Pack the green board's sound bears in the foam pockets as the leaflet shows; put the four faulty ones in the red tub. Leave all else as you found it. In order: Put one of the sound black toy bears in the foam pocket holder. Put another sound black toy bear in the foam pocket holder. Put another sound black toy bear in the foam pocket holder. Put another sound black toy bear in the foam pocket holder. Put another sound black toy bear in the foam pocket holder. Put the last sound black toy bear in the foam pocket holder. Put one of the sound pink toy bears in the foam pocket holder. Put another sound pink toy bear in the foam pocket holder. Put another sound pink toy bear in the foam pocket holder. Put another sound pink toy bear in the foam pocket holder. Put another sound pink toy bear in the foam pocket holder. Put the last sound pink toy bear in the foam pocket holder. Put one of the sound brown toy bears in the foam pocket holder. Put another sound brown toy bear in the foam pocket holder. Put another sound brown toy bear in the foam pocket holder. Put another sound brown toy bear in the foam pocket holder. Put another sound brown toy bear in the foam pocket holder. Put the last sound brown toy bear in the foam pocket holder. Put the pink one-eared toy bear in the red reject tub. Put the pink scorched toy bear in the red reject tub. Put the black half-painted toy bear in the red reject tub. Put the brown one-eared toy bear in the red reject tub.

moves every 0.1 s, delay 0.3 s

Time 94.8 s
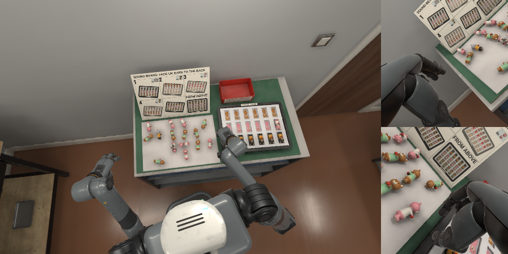C569 R538780337504600503454499589017t517523623i526569625m506544575r487540567e596740241 L409744290500600500494500400096t517513622i529394623m506393625r482393621e445756216

R470502494498472501500
R469501494498472501500
R466501493498472501500
R462502492498472500500
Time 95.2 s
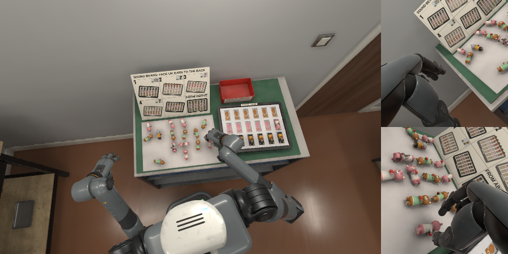C569 R525780334502600503422499563017t517523623i526569625m506544575r487540567e603736254 L409744290500600500494500400096t517513622i529394623m506393625r482393621e445756216

R456502491499476500500
R454502491499481500500
R462501492499489500500
R475500494500495500500
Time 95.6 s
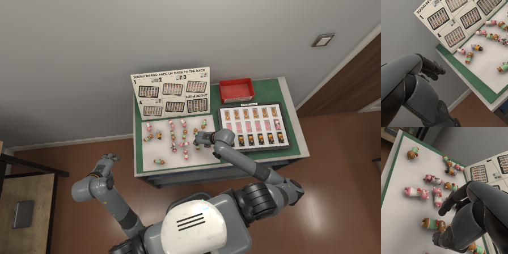C569 R509781330500600501404500526017t517523623i526569625m506544575r487540567e600736272 L409744290500600500494500400096t517513622i529394623m506393625r482393621e445756216

R488500497
R497500499500500501500
R500499500
hold
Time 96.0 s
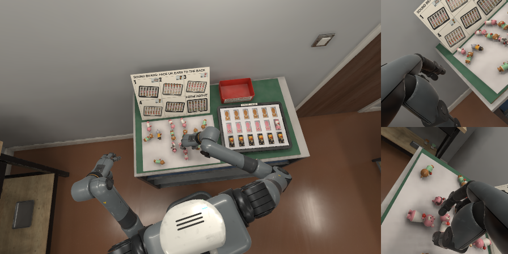C569 R494782327501600500401501512017t517523623i526569625m506544575r487540567e593739279 L409744290500600500494500400096t517513622i529394623m506393625r482393621e445756216

hold
hold
R497505491
R494510482
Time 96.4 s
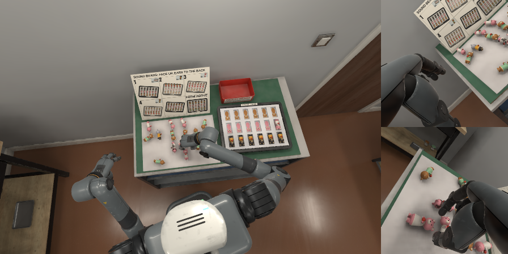C569 R494782327500600500401500512017t517523623i526569625m506544575r487540567e593739279 L409744290500600500494500400096t517513622i529394623m506393625r482393621e445756216

R493514479
R494516483
R496519491
R499520497t500502500i500498500
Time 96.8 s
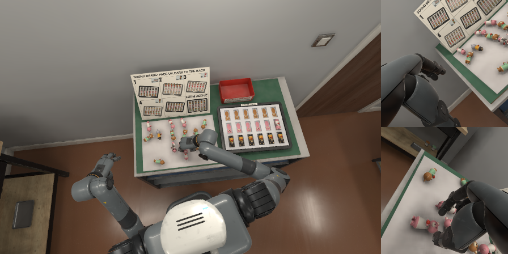C569 R493784322500600500401500512017t517523623i526569625m506544575r487540567e593741276 L409744290500600500494500400096t517513622i529394623m506393625r482393621e445756216

R501516500t500504500i500496500
R500511500
R500505500t500504500i500496500
R500501500t500503500i500496500
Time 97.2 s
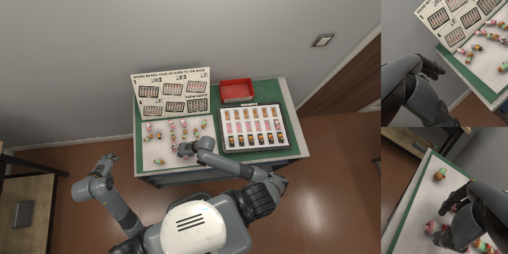C569 R491792319500600500401500512016t517524623i525568625m506544575r487540567e592742273 L409744290500600500494500400096t517513622i529394623m506393625r482393621e445756216

Rt500503500i500496500
Rt500499500i500499500
Rt500503499i500497499m500500499r500500499
Rt501507499i500494498m500500497r500500497
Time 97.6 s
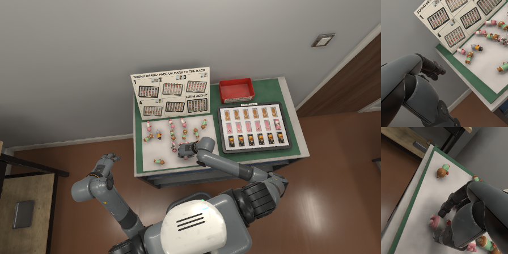C569 R491794319500600500401500512010t517528623i525564625m506544575r487540567e592742273 L409744290500600500494500400096t517513622i529394623m506393625r482393621e445756216

R500498500
R500489500t501507498i500493498m500500497r500500497e499500499
R502476501500501500500t501508498i500492498m500500497r500500497
R512464504500504500500m500500497r500500497
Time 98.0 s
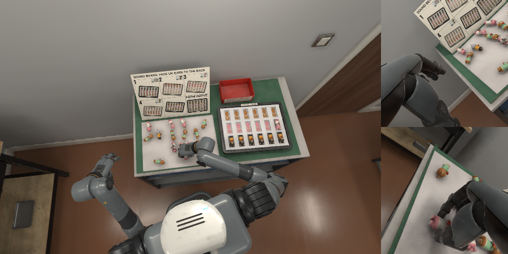C569 R491794319500600500401500512008t517529623i525563625m506544573r487540565e592742273 L409744290500600500494500400096t517513622i529394623m506393625r482393621e445756216

R525459509500509500500m500500497r500500497
R538471513499517500500i499491497m500500497r500500497
R545488516499524500500t502509498i499490497m500500497
R542497515500528500500t502510498m500500497r500501498e511498460
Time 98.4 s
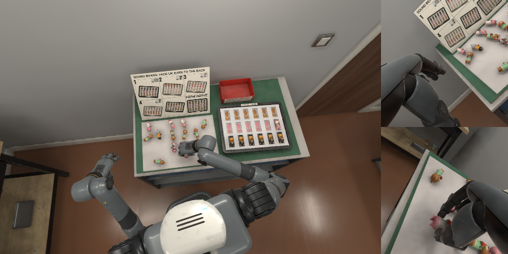C569 R495783320500600500401500516008t516529623i525562625m506544569r487540561e596739272 L409744290500600500494500400096t517513622i529394623m506393625r482393621e445756216

R536499514500529499500m500500497r500501498e501504460
R532500512500529499500
R531501512500529499500
R531501512500530499500m500501499r500501499
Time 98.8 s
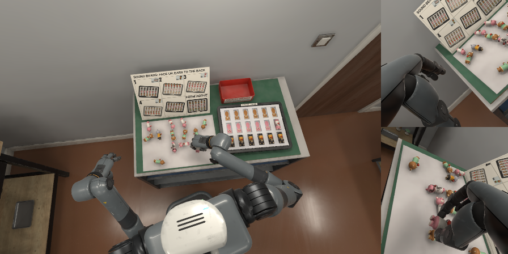C569 R512777326499600500413499550008t516529623i525562625m506544566r487541558e602737257 L410744290500600500494500400096t517513622i529394623m506393625r482393621e445756216

R531500512500530500500
R531500512500529500500
R531500511500529499500
R531500512500529499500
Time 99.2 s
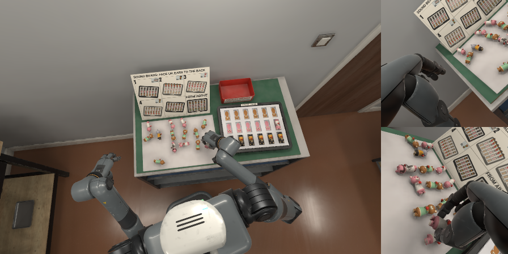C569 R526777332499600500442500582008t516529623i525562625m506545564r487542557e597740244 L409744290500600500494500400096t517513622i529394623m506393625r482393621e445756216

R530501512500529499500
R531501512500529499500
R531500512500530499500
R531500512500530499500
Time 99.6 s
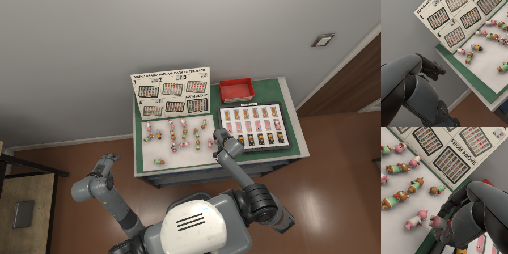C569 R539776336499600500481500598008t516529623i525562625m506545563r487542556e589744237 L409744290500600500494500400096t517513622i529394623m506393625r482393621e445756216

R530500512500529499500
R530501511500529500500
R530501511500529500500
R530500512500529499500e490508520
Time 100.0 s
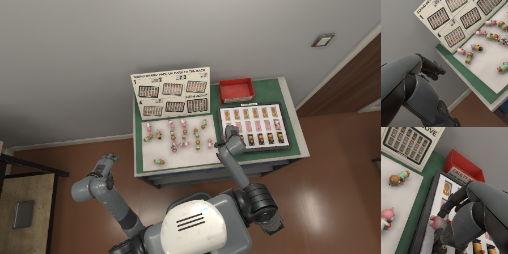C569 R552776341500600500524500597008t516529623i525562625m506545563r487542556e580748237 L409744290500600500494500400096t517513622i529394623m506393625r482393621e445756216

R530500512500529499500e500505525
R531500512500529499500e497505526
R531500512500529500500e489506527
R530500512499529500500e486505529
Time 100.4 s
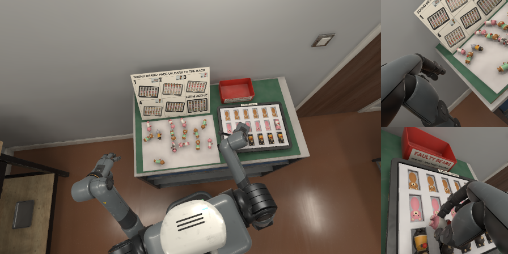C569 R565776346500600500562500578008t516529623i525562625m506545563r487542556e575752244 L409744290500600500494500400096t517513622i529394623m506393625r482393621e445756216

R530499512499529499500e487504530
R530499512500529499500e488502532
R531500512500529500500e490500533
R536500513500529500500e491498536
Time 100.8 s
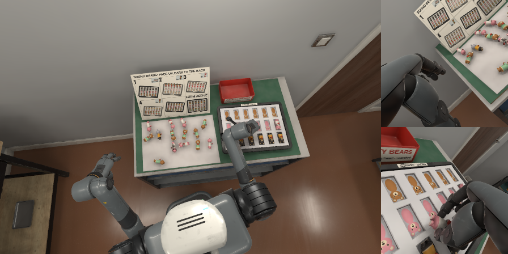C569 R579776351499600500589501545008t516529623i525562625m506545563r487542556e570754256 L409744290500600500494500400096t517513622i529394623m506393625r482393621e445756216

R541499515500528499500e492496539
R545501517500523499500e500492538
R547504518500517499500e509489533
R538507514500510500500
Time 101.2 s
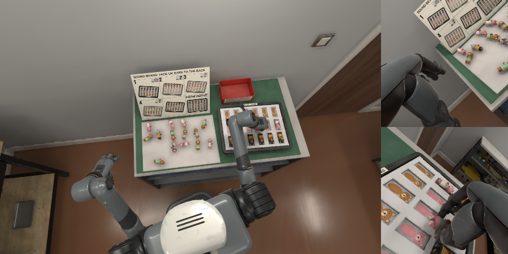C569 R594776356499600500600501503008t516529623i525562625m506545563r487542556e566753271 L409744290500600500494500400096t517513622i529394623m506393625r482393621e445756216

R524509508
R511506504t503510498r500501500
hold
hold
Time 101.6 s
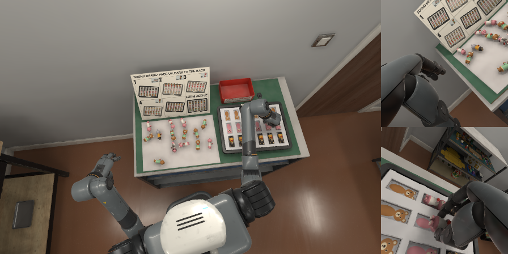C569 R611778363499600500598501480008t516529623i525562625m506545563r487542556e569749282 L409744291500600500494500400096t517513622i529394623m506393625r482393621e445756216

hold
R499507501500497499500
R499514501500495499500
R499516500500495499500
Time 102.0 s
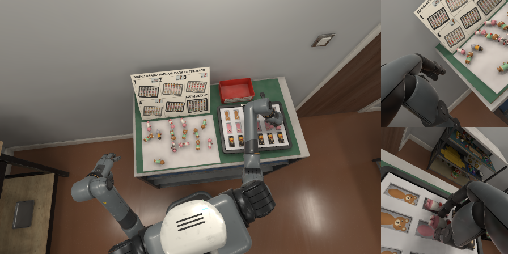C569 R612779363500600500598500481008t517529624i525562625m506545563r486543556e570749282 L409744290500600500494500400096t517513622i529394623m506393625r482393621e445756216

R499514500500496499500t502507498i499492498
R500510500t501502499i500497499
R500505500500499500500t500499500i500501500
R500502500t500499500
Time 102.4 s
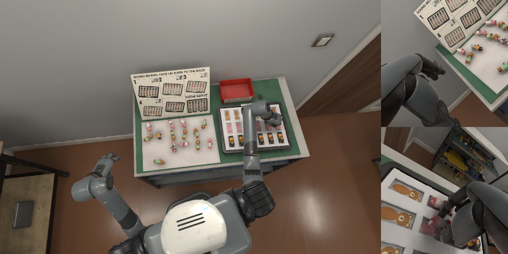C569 R612784364501600500599499487008t517529624i525562625m506545563r486543556e570750279 L409744290500600500494500400096t517513622i529394623m506393625r482393621e445756216

Rt500499500i500502500
Rt500498500i500502500
Rt500494500i500506500m500499502r500499502
Rt500494500i500506500m500499505r500499505
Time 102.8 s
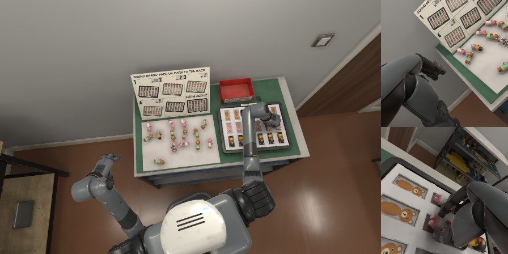C569 R612786364501600500599499489011t517528624i525564625m506545563r486543556e570750279 L409744290500600500494500400096t517513622i529394623m506393625r482393621e445756216

Rm500500506r500499505
Ri500502500m500500506r500499505
R500498500m500500506r500499505
R500489500m500499505r500499504
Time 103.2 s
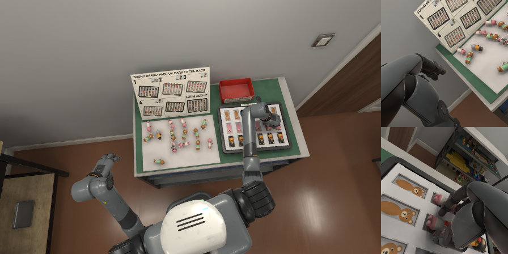C569 R612786364501600500599499489019t517522624i526570625m506544567r487542560e570750279 L409744290500600500494500400096t517513622i529394623m506393625r482393621e445756216

R496479499500499500500t500504500i500497500r500499503
R481476495500493500500t500505500i499495500
R466480490500485500500t500505500
R463489489500478500500i500496499e500507470
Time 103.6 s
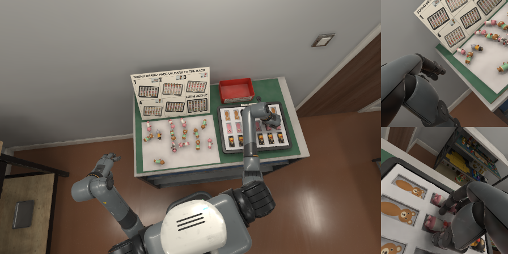C569 R612783364501600500599499489020t517521623i526571625m506544574r487541566e570750279 L409744290500600500494500400096t517513622i529394623m506393625r482393621e445756216

R467498490500473500500t501507499i500493498m500500498r500500498e506505467
R473502492500471501500t500499500i500499500m500501500r500500501e509503467
R477503494500471501500t500503499i500497499m500500499r500500499
R478502494500471500500t499498500i500503501m500500501r500500501
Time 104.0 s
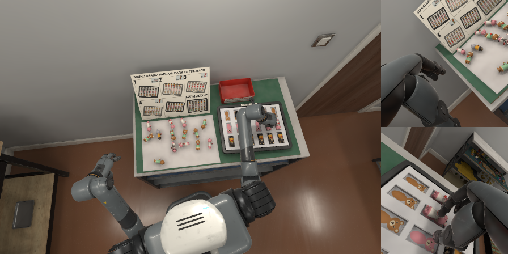C569 R599777360502600500599498514011t517527623i525565625m506543575r487540566e570753268 L409744290500600500494500400096t517513622i529394623m506393625r482393621e445756216

R478502494500471500500m500500501
R477501494500471501500t500498501
R477501493500471501500
R478501493500471500500e519491478
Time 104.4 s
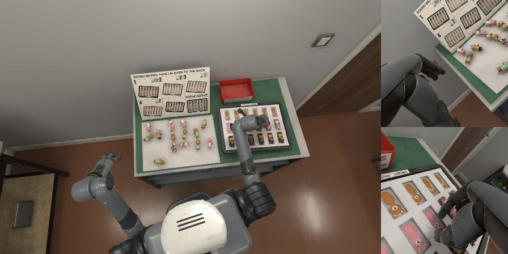C569 R589778357501600500584499554009t517528623i525563624m506544574r487540566e574753255 L409744290500600500494500400096t517513622i529394623m506393625r482393621e445756216

R478502494500471500500
R478502494500471501500
R478502494500471501500
R478501494500471501500
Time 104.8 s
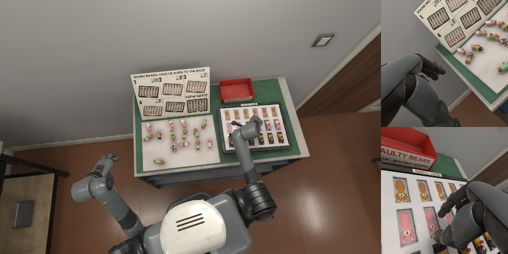C569 R579778355501600500554499584011t517527624i525565625m506544575r487540567e581749246 L409744290500600500494500400096t517513622i529394623m506393625r482393621e445756216

R477502494500471500500
R478502494500471500500
R478502494500471501500
R478502494499471501500
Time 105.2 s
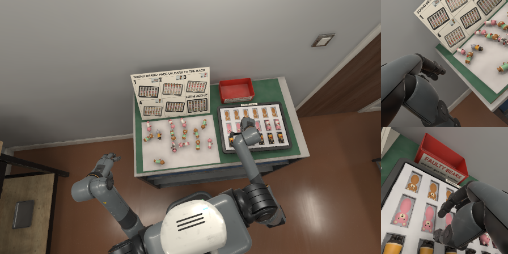C569 R569779352500600500513500599011t517527624i525565625m506544575r487540567e590744242 L409744290500600500494500400096t517513622i529394623m506393625r482393621e445756216

R478501494500471500500
R478501494500471500500
R478502494499471501500
R478502495499471501500
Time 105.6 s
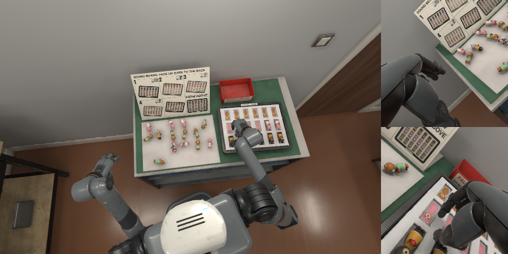C569 R559780349500600500470500595011t517527624i525565625m506544575r487540567e600738244 L409744290500600500494500400096t517513622i529394623m506393625r482393621e445756216

R479501495500472500500
R478501494500472500500
R476502494500471500500
R470502492500472500500
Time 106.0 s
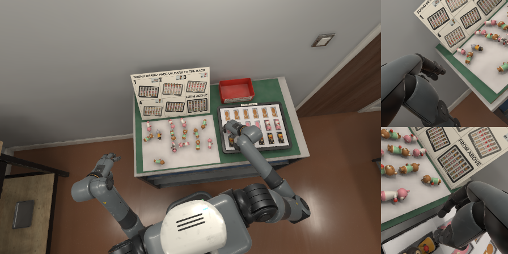C569 R549780347500600500433500574011t517527624i525565625m506544575r487540567e608730252 L409744290500600500494500400096t517513622i529394623m506393625r482393621e445756216

R466502492500475501500
R470502493499483500500
R477501494499492500500
R487500496
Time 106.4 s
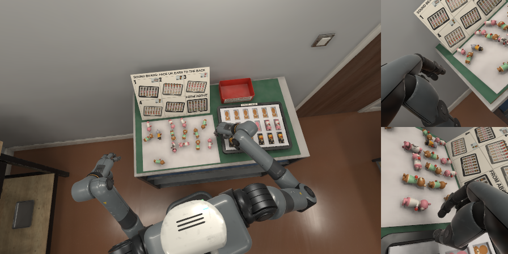C569 R538781343500600501409500541011t517527624i525565625m506544575r487540567e610727264 L409744290500600500494500400096t517513622i529394623m506393625r482393621e445756216

R496499499
hold
hold
hold
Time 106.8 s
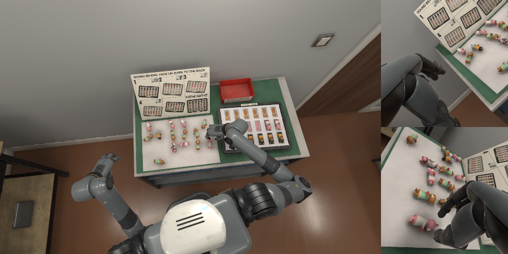C569 R529782341500600500405500530011t517527624i525565625m506544575r487540567e609728267 L409744290500600500494500400096t517513622i529394623m506393625r482393621e445756216

hold
R499502496500500504500
R499504492500499509500
R499505490500499512500
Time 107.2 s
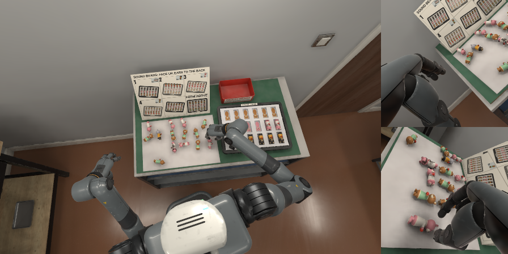C569 R529782341500600500405500530011t517527624i525565625m506544575r487540567e609728267 L409744290500600500494500400096t517513622i529394623m506393625r482393621e445756216

R499505490500500514500
R498506490501501514500
R498507491501501512500
R499510494500500507500
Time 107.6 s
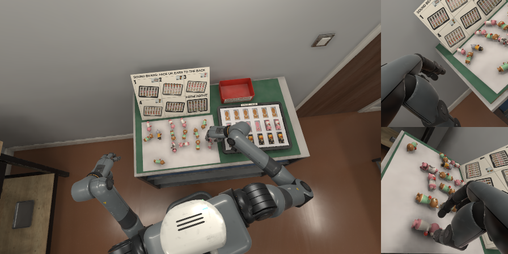C569 R528783338487599499405487529011t517527624i525565625m506544575r487540567e609729260 L409744290500600500494500400096t517513622i529394623m506393625r482393621e445756216

R499513497
R498514499
R497511500
R495506500
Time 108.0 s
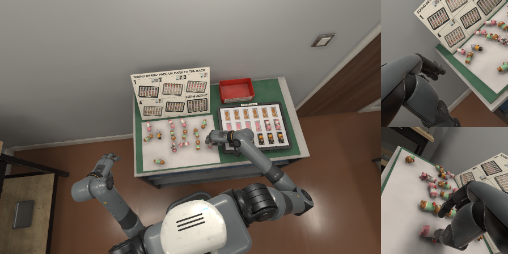C569 R527787335473596501408474529011t517527624i525565625m506544575r487540567e608731256 L409744290500600500494500400096t517513622i529394623m506393625r482393621e445756216

R494501500
R494497500
R492496500
R491498500
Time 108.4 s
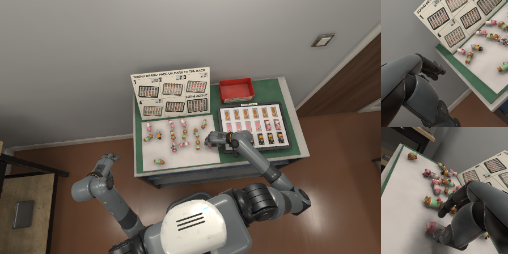C569 R526791335473596500408474530011t517527624i525565625m506544575r487540567e606732256 L409744290500600500494500400096t517513622i529394623m506393625r482393621e445756216

R491499500
R490499500
R489499500
R490500500
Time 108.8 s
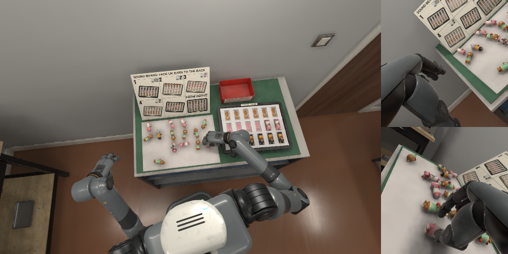C569 R522790335473596500408474529011t517527624i525565625m506544575r487540567e605733257 L409744290500600500494500400096t517513622i529394623m506393625r482393621e445756216

R491499500
R494494500
R497490500t500498500i500503500
R504489505500500495500t500496500i500504500
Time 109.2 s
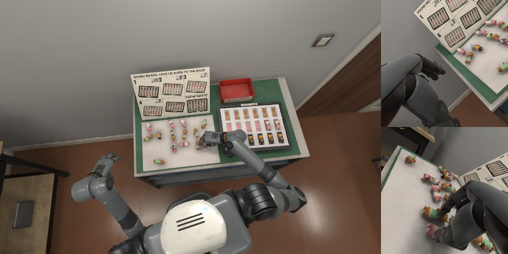C569 R518790335473596500408474530011t517527624i525565625m506544575r487540567e604735259 L409744290500600500494500400096t517513622i529394623m506393625r482393621e445756216

R509490509500500489500
R511490510500500486500t500498500
R511492510500500485500
R510493509500500487500
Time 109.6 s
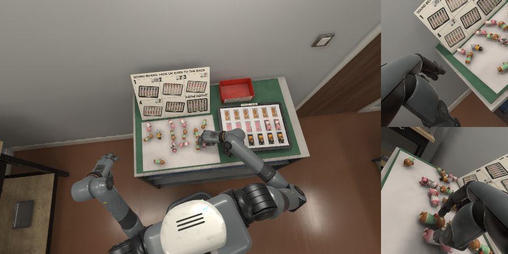C569 R518786336478597500407479530015t517525624i525568625m506544575r487540567e605733262 L409744290500600500494500400096t517513622i529394623m506393625r482393621e445756216

R509493508500500491500
R506495504500500495500e499499506
hold
R500500500
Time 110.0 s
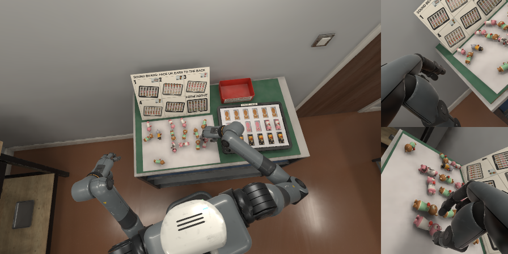C569 R523782340497600500405497530017t517523624i526569625m506544575r487540567e606731268 L409744290500600500494500400096t517513622i529394623m506393625r482393621e445756216

hold
R499501500500501500500t500498500i500502500
R495505502500507500500
R491509503500514500500
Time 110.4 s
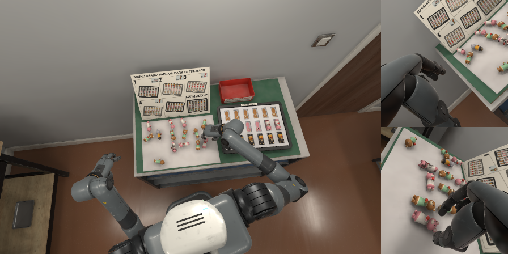C569 R525782341500600500404500530017t517523624i526569625m506544575r487540567e606731269 L409744290500600500494500400096t517513622i529394623m506393625r482393621e445756216

R489513503500516500500i500501500
R491515502500514500500
R495518501500508500500
R498519500500503500500t500504500i500497500
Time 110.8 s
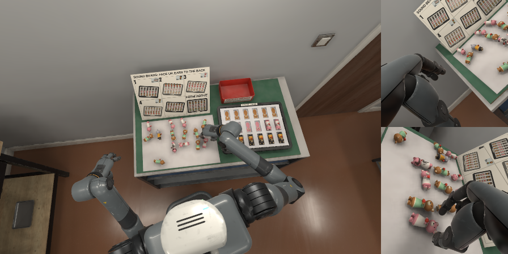C569 R522785342500600500411500545019t517522624i526571625m506544575r487540567e602736266 L409744290500600500494500400096t517513622i529394623m506393625r482393621e445756216

R500516501t500506500i499495500
R500511500
R500506500t500499500i499495500
Rt500501500i500498500
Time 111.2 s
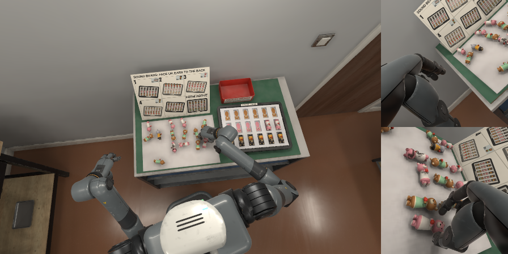C569 R520793343500600500414500551015t517525624i525569625m506544575r487540567e599739264 L409744290500600500494500400096t517513622i529394623m506393625r482393621e445756216

Rt501505499i500495499m500500499r500500499
R501500500m500500497r500500497
Rt501506499i500495499
Rm500500497r500500497
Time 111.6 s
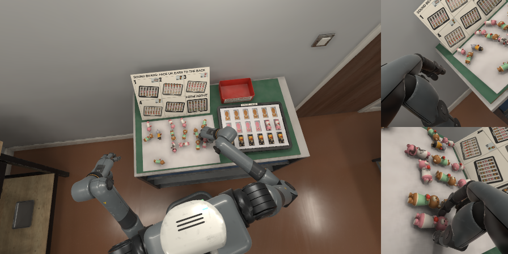C569 R520794343500600500414500551013t517526624i525566625m506544575r487540566e598739264 L409744290500600500494500400096t517513622i529394623m506393625r482393621e445756216

R500494500t500506499i499494499m500500497r500500497
R500484500m500500497
R505472501500503500500t501506499i500494498m500500497r500501498
R515461502500509500500m500500497r500501498
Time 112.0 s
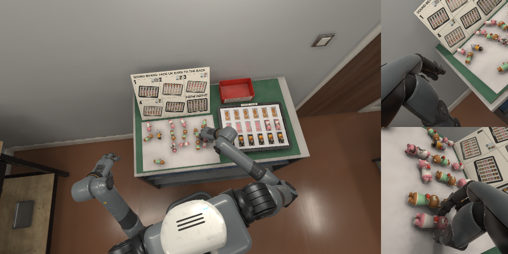C569 R520793343500600500414500551012t516527624i525566625m506544571r487540562e599739264 L409744290500600500494500400096t517513622i529394623m506393625r482393621e445756216

R524463503500516500500
R528478504500522500500t502507498i500493498m500500498r500501498
R528492505500526500500t502508498r500501498
R525498505500528500500t502509498i499491498m500501498r500501498
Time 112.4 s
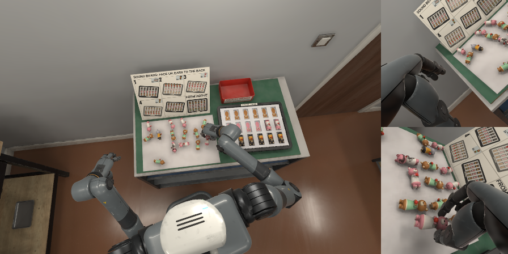C569 R526779344500600500421500562012t516527624i525565625m506544567r487541560e602736261 L409744290500600500494500400096t517513622i529394623m506393625r482393621e445756216

R523500505499529500500t502510498i499490497m500501498r500501498
R522500505499529500500t502511498
R523500504500528499500i499490497m500500499
R523500504500528499500
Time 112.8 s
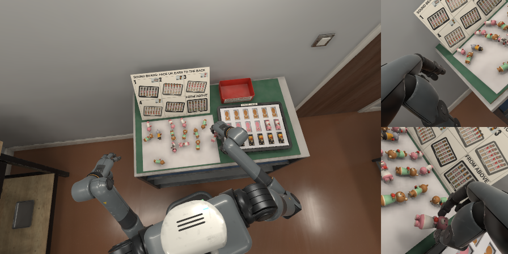C569 R537777345499600500452500588011t516527623i525565625m506545565r486542557e598740250 L409744290500600500494500400096t517513622i529394623m506393625r482393621e445756216

R523500504500529499500
R522500504500529499500
R522500505500528499500
R522500505500528500500
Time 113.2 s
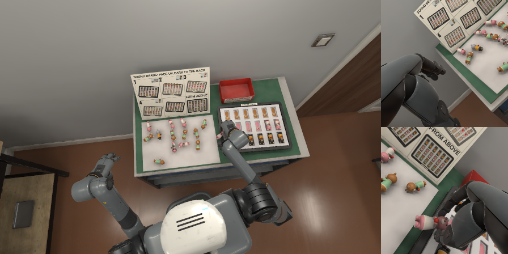C569 R547777347499600500492500600011t516528624i525565625m506545564r486543557e590745244 L409744290500600500494500400096t517513622i529394623m506393625r482393621e445756216

R522501504500528500500
R522500504500528499500
R522500505500528499500
R522500505500529500500
